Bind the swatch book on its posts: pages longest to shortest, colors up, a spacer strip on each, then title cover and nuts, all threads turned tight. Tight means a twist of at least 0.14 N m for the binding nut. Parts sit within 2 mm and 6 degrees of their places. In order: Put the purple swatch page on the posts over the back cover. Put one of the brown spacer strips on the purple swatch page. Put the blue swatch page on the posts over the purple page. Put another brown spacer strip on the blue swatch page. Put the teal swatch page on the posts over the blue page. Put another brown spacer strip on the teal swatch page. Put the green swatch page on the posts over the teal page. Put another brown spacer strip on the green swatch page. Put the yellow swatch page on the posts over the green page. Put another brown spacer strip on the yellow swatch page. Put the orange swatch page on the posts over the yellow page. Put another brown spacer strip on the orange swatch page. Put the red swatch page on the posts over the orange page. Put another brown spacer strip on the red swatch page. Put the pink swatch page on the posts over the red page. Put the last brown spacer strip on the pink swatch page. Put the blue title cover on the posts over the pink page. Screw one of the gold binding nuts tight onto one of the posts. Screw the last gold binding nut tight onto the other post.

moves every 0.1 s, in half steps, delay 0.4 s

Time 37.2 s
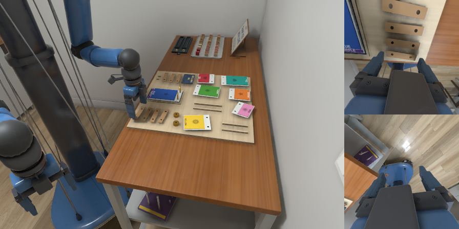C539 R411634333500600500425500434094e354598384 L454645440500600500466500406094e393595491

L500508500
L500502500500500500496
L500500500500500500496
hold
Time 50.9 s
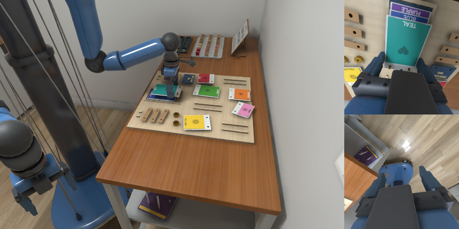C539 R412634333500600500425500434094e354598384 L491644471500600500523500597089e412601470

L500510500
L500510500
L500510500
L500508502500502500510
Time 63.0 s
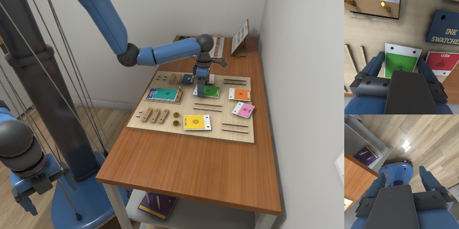C539 R412634333500600500425500434094e354598384 L526649479500600500528500596090e447597472

hold
L500500500498500500505
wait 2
L500494500
L498488500502504500500
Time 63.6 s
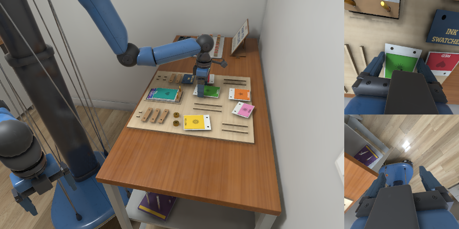C539 R411634333500600500425500434094e354598384 L526650479500600500528500596089e447597472

L494474499500516500500
L486460498500532500500
L477452496500556500500
L468454493500576500500
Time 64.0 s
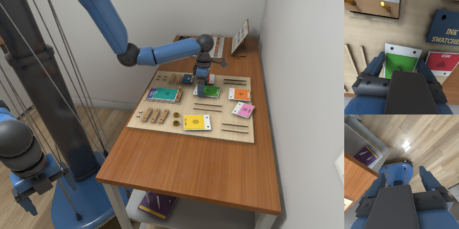C539 R412634333500600500425500434094e354598384 L526649479500600500528500596089e447597472

L464468492500588500500
L462484492500596500500
L460494492500598502500
L462498490500598502500
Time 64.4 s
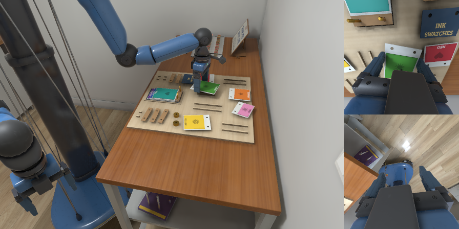C539 R412634333500600500425500434094e354598384 L522640478500600500558500582089e443598472

L462500490500598500500
L460500492500598500500
L460500492500598500500
L462500492500598502500
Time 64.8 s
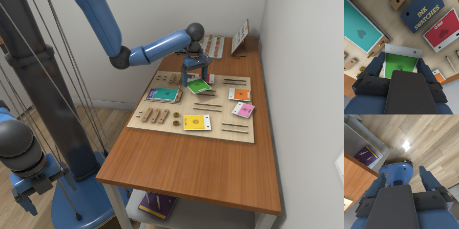C539 R412634333500600500425500434094e354598384 L514637476500600500597500523089e436599471

L462500492500598502500
L460500492500598500500
L460498492500598500500
L462500492500596502500
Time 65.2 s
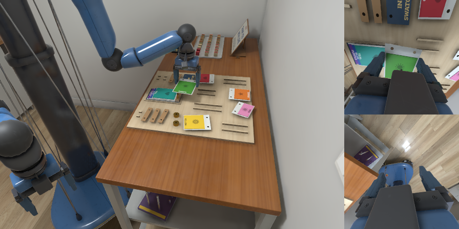C539 R411634333500600500425500434094e354598384 L505637474500600500587500450089e428601470

L466502491500588502500
L470504493500576500500
L479506495500554500500
L488508498500532500500
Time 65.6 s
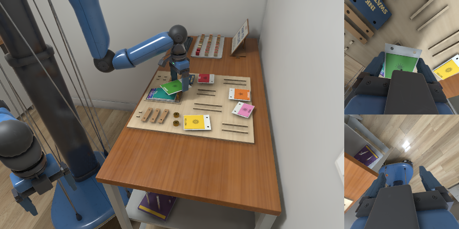C539 R412634333500600500425500434094e354598384 L497637472500600500530500405089e419601470

L496504499500514500500
L498502500
hold
hold
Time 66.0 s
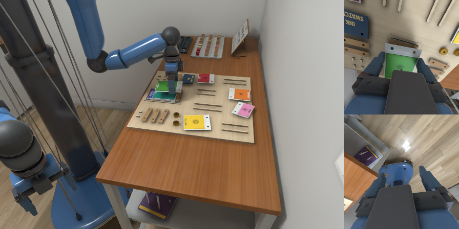C539 R411634333500600500425500434094e354598384 L491638471500600500481500402089e414601470

L500500500
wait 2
L500502500
L500504500
L500508500
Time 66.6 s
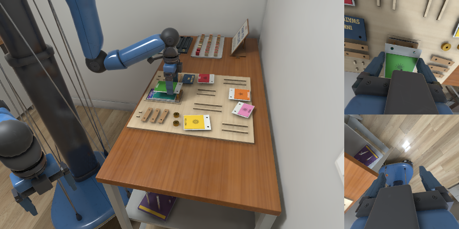C539 R411634333500600500425500434094e354598384 L491639471500600500478500403089e414601470

L500510500
L500510500
L498510500
L498510500
L500510500
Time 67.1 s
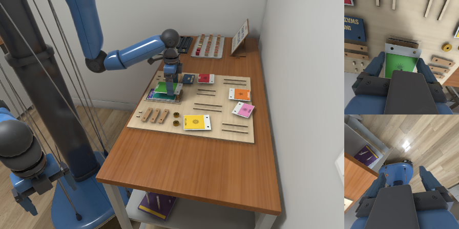C539 R411634333500600500425500434094e354598384 L491640471500600500478500403089e413601470

L500510500
L500510500
L500510500
L500510500
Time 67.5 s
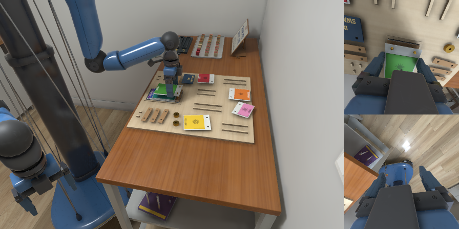C539 R411634333500600500425500434094e354598384 L491643471500600500478500403089e413601470

L500510500
L500510500
L500510502500502500500
L500508502500502500510
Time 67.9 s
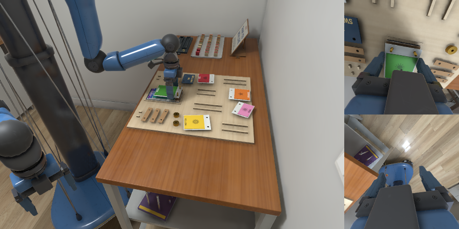C539 R412634333500600500425500434094e354598384 L491645471500600500478500403089e412601470

L500504500
hold
hold
hold
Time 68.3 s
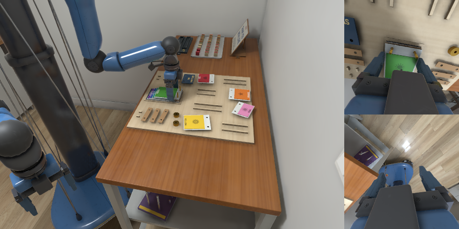C539 R412634333500600500425500434094e354598384 L491647471500600500477500403089e412601470

hold
hold
hold
L500496500
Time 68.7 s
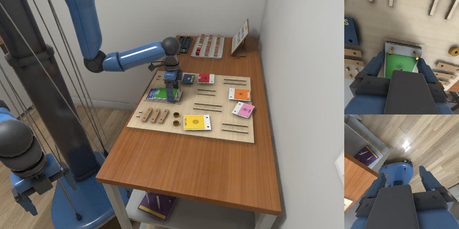C539 R411634333500600500425500434094e354598384 L491648471500600500477500403094e412601470

L500490500
L500474500
L500462500
L497460496
L494464487
L485476468498502500500
L473488448
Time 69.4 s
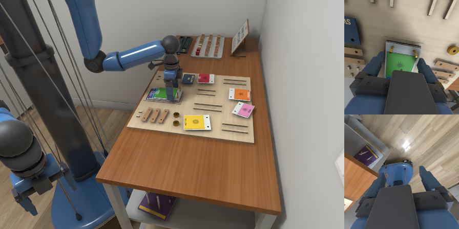C539 R412634333500600500425500434094e354598384 L491644471500600500477500403094e413601470

L460496432500504500500
L449502423500504500500
L440508423500504500500
L433512428498504502500
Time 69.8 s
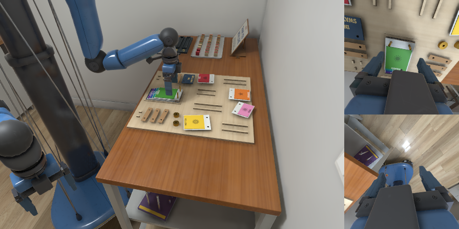C539 R412634333500600500425500434094e354598384 L489637466500600500476500403094e411601470

L431516437498504500500
L432520446498504500500
L445522461
L463522474
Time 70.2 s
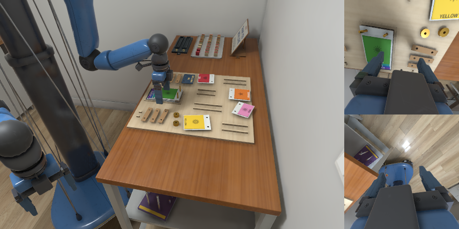C539 R411634333500600500425500434094e354598384 L477638449500600501473501404094e404600476

L482518487
L493512495
L498508500
hold
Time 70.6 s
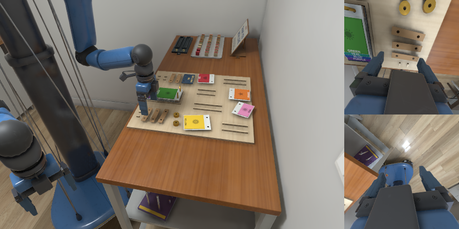C539 R411634333500600500425500434094e354598384 L464642438500600500471500404094e399598483

L500500500
hold
hold
hold
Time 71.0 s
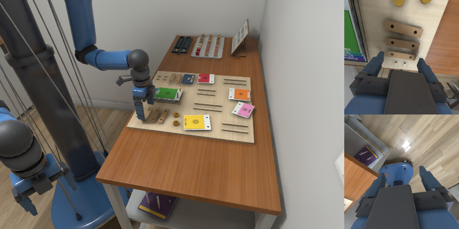C539 R412634333500600500425500434094e354598384 L463645437500600500471500404094e399598484

L500506500500502500500
L500514500
L500520500
L500520500500500500496
L500514500
hold
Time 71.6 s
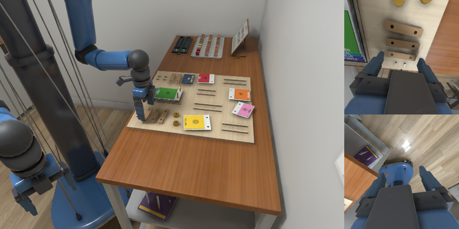C539 R411634333500600500425500434094e354598384 L463646437500600500470500405094e399598484

L500502500500500500496
hold
L500500500500500500496
hold
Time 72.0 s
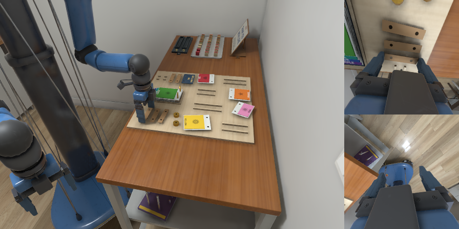C539 R411634333500600500425500434094e354598384 L463649437500600500470500405090e399598484

L500500500500500500505
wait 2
L500496500
L502490502
L514474510
L528460520
L546452535500496500500
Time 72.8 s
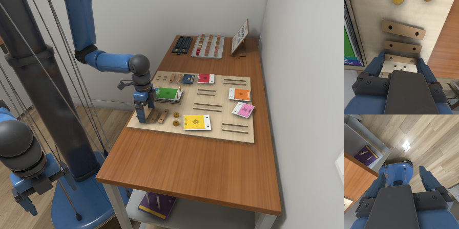C539 R411634333500600500425500434094e354598384 L463649437500600500470500405089e399598484

L563456548
L573470559502496500500
L576484566502494500500
L576494568502494500500
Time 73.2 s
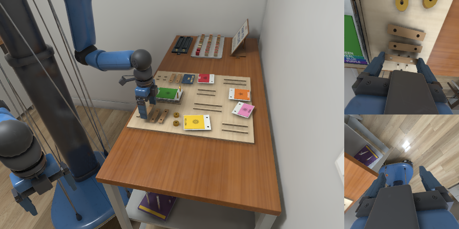C539 R411634333500600500425500434094e354598384 L467643440500600499470499404089e400599480

L572498569502496500500
L566502564502496500500
L556504557
L539506540502498498500
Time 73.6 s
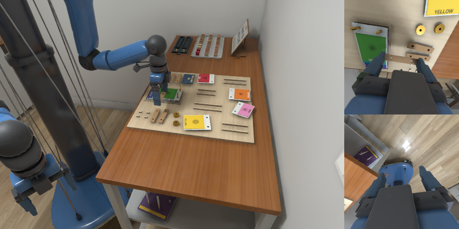C539 R411634333500600500425500434094e354598384 L483637454500600499474499403089e410601472

L522506523
L508504511
hold
L500500500
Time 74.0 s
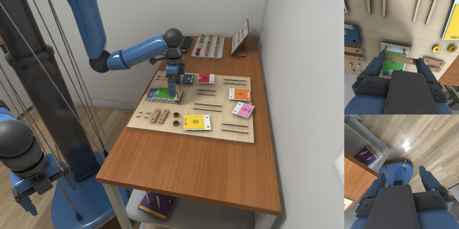C539 R412634333500600500425500434094e354598384 L496638467499600499477499403089e420601470

hold
hold
L500502500
L500504500
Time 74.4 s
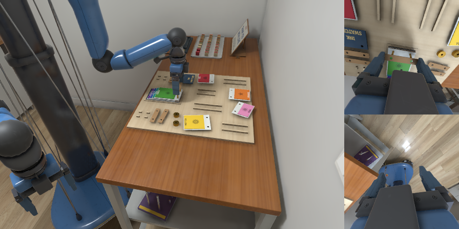C539 R411634333500600500425500434094e354598384 L498638469500600500477500403089e421601470

L500506498500498500500
L500508500
L500508500
L500508500
L500510500
